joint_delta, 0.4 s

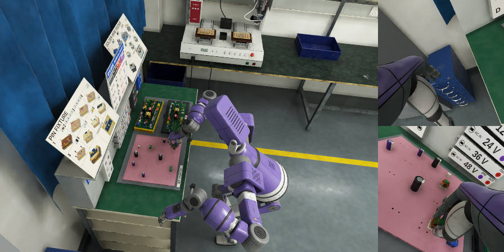R joints 119 61 -85 137 52 -84 79, 469 -168 65, 0 0 -100, 100 -4 0, 10, tips 15 33 124, 24 57 126, 6 58 125, -10 40 62. L joints 77 104 -22 129 -96 74 -131, 420 380 197, 0 0 -100, -97 -26 0, 96, tips 15 12 123, 21 -106 124, 4 -106 125, -13 -107 122. Torso joints 300. Base. Camera 373 950 1480, 1 -68 -73, -100 -7 6

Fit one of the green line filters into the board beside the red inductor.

R496657539462570601331490t501511497i498493497m500495498r500501496 B500500500
